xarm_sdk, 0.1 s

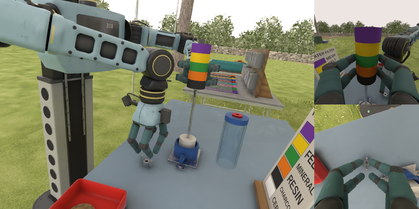R 469 -159 51, 0 0 -100, 4 100 0, 11, tips 18 -15 129, 19 12 128, -19 12 128, -19 -12 128. L 531 -45 245, 37 -93 0, -93 -37 0, 40, tips 19 29 131, 19 -28 131, -19 -28 130, -19 28 130. Base. Camera 699 -519 320, -48 81 -32, 84 53 9
right.set_servo_cartesian([469.1, -159.2, 51.1, 180.0, -0.2, 177.7])
right.set_gripper_position(84)
right.move_thumb(18.3, -15.1, 129.0)
right.move_index(18.6, 12.1, 128.3)
right.move_middle(-18.6, 12.2, 127.9)
right.move_ring(-18.6, -12.3, 128.2)
left.set_servo_cartesian([531.4, -45.5, 245.0, 119.2, -89.9, -7.3])
left.set_gripper_position(307)
left.move_thumb(18.5, 28.9, 130.7)
left.move_index(18.6, -27.7, 130.5)
left.move_middle(-18.6, -28.4, 130.3)
left.move_ring(-18.6, 28.2, 130.4)
base.move(0.0, 0.0, 0.0)

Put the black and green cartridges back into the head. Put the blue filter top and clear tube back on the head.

right.set_servo_cartesian([469.7, -159.3, 50.9, 180.1, -0.1, 177.8])
right.set_gripper_position(182)
right.move_thumb(18.3, -19.9, 131.3)
right.move_index(18.6, 20.4, 131.5)
right.move_middle(-18.6, 20.2, 131.1)
right.move_ring(-18.6, -20.2, 131.4)
left.set_servo_cartesian([531.2, -45.4, 245.6, 89.6, -89.9, 22.3])
left.set_gripper_position(194)
left.move_thumb(18.5, 15.7, 128.1)
left.move_index(18.6, -5.3, 123.6)
left.move_middle(-18.6, -4.8, 122.4)
left.move_ring(-18.6, 5.9, 124.1)
base.move(-0.1, -0.2, 0.0)
